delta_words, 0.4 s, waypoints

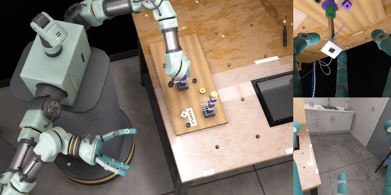R -88 1186 334, 98 7 -20, -21 34 -91, 142, tips 0 -82 147, 71 41 147, -71 41 147. L 123 1511 855, 16 82 55, -98 20 -1, 64, tips 0 62 147, 43 -25 147, -7 -4 147. Camera 1749, -2 91 41, 100 2 0

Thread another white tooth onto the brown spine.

R right 0 tipaway 0 L right 0 tipaway 0 close 9t500500499i488507500m500500500
